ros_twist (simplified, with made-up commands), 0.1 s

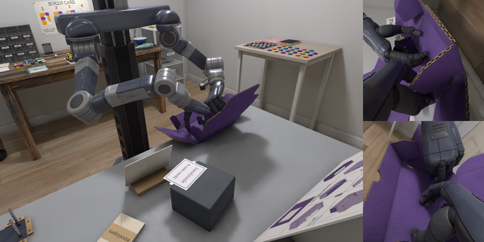R 535 7 17, 1 1 -100, 25 97 1, 50, tips 15 14 123, 24 80 125, 6 79 125, -9 41 64, -21 40 58. L 560 125 30, 70 13 -70, -19 98 -1, 0, tips 12 -37 124, 25 -50 126, 6 -51 124, -10 -42 56, -22 -42 51. Base. Camera 1104 -466 473, -71 50 -50, 60 80 -5

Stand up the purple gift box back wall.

right_twist: {linear: {x: 0.000, y: 0.000, z: 0.000}, angular: {x: 0.00, y: 0.00, z: 0.00}}
right_gripper: {position: 0.050}
right_thumb: {thumb_x: 0.000, thumb_y: 0.000, thumb_z: 0.000}
right_index: {index_x: 0.000, index_y: 0.000, index_z: 0.000}
right_middle: {middle_x: 0.000, middle_y: 0.000, middle_z: 0.000}
right_ring: {ring_x: 0.000, ring_y: 0.000, ring_z: 0.000}
right_little: {little_x: 0.000, little_y: 0.000, little_z: 0.000}
left_twist: {linear: {x: -0.003, y: 0.000, z: 0.001}, angular: {x: 0.08, y: 0.02, z: 0.19}}
left_gripper: {position: 0.000}
left_thumb: {thumb_x: 0.000, thumb_y: 0.000, thumb_z: 0.000}
left_index: {index_x: 0.000, index_y: 0.000, index_z: 0.000}
left_middle: {middle_x: 0.000, middle_y: 0.000, middle_z: 0.000}
left_ring: {ring_x: 0.000, ring_y: 0.000, ring_z: 0.000}
left_little: {little_x: 0.000, little_y: 0.000, little_z: 0.000}
cmd_vel: {linear: {x: 0.000, y: 0.000}, angular: {z: 0.00}}
